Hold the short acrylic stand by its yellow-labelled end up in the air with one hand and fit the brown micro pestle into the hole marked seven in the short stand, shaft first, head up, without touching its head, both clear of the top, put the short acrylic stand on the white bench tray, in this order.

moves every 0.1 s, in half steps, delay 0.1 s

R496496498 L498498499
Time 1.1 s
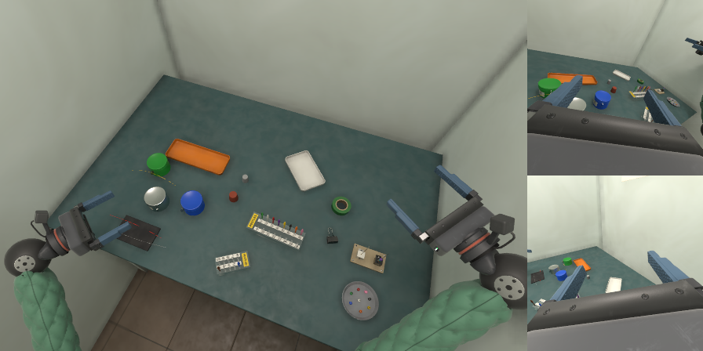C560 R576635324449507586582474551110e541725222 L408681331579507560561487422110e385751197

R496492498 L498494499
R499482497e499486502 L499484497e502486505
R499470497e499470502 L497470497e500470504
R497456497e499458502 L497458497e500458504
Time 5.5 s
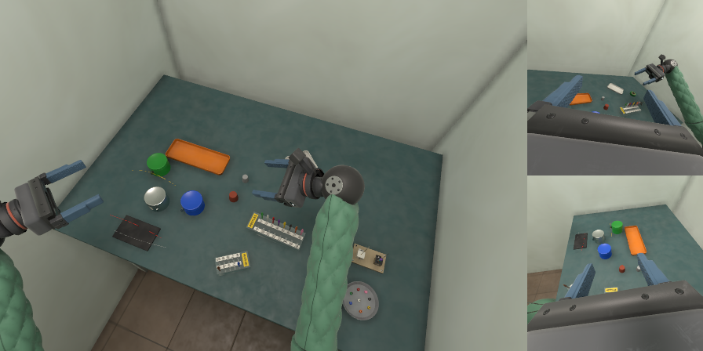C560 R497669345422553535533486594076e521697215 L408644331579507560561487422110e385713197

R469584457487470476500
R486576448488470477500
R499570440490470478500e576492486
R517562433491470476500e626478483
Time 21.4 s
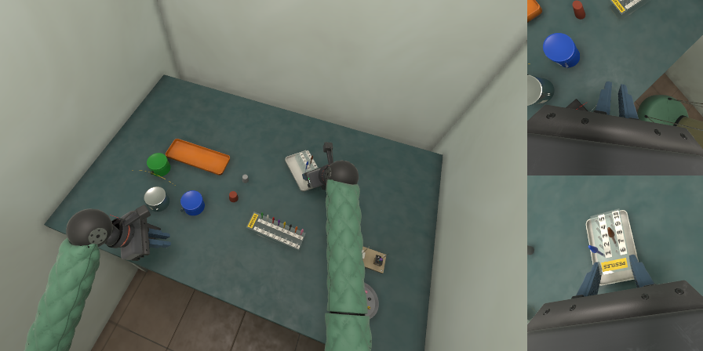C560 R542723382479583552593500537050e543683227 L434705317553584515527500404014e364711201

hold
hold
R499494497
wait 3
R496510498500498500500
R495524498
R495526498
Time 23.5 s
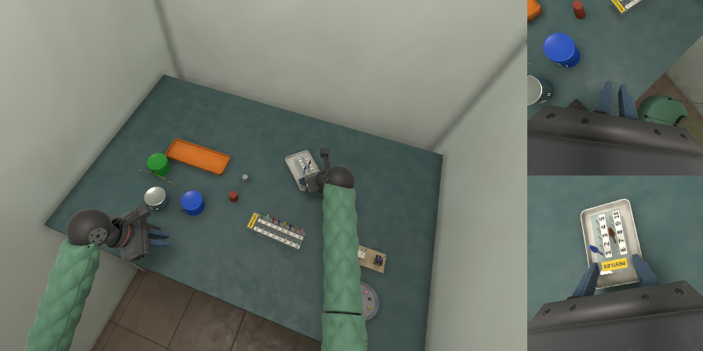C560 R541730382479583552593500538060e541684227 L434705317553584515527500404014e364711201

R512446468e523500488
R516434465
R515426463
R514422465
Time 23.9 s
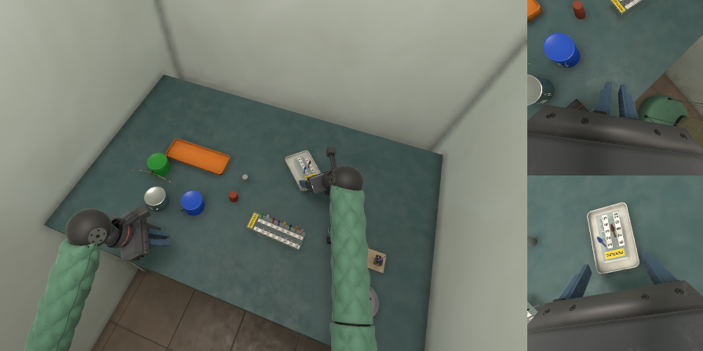C560 R544719376479583552593500537090e546686221 L434705317553584515527500404014e364711201

R513426466
R510442474
R506464483
R501480492e509490509
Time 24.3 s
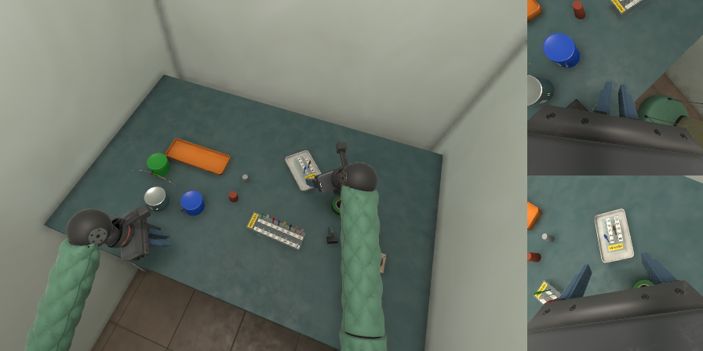C560 R547705369479583552593500538090e550687217 L434705317553584515527500404014e364711201

Re507490510
hold
R499496497
hold
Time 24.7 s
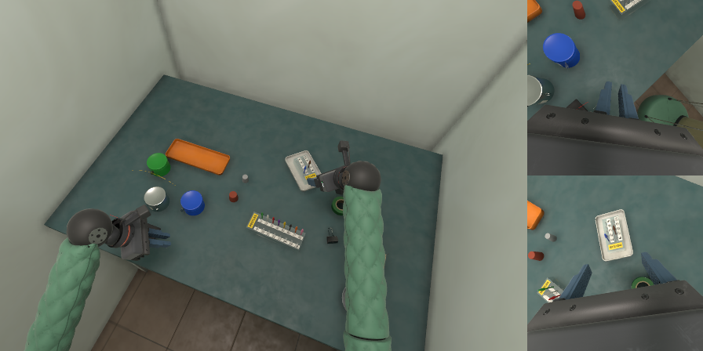C560 R547703368479583552593500537090e552686217 L434705317553584515527500404014e364710201

hold
hold
hold
hold
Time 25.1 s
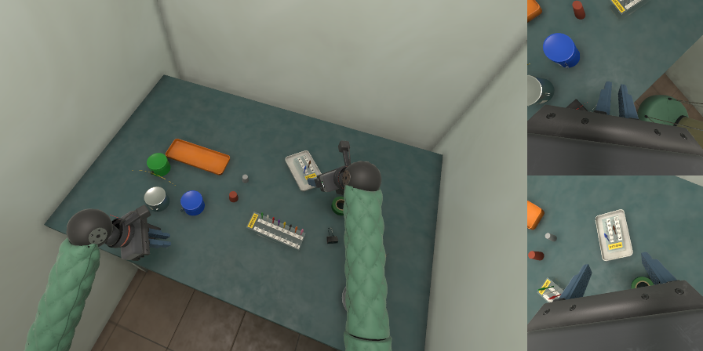C560 R547703368479583552593500538090e552686217 L434705317553584515527500404014e364710201

hold
hold
hold
hold
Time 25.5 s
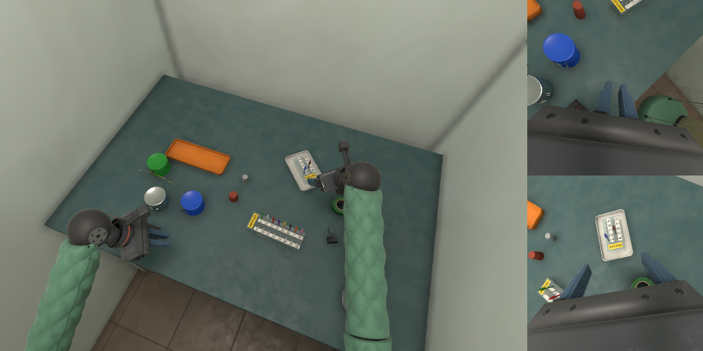C560 R547703368479583552593500538090e552686217 L434705317553584515527500404014e364710201

done
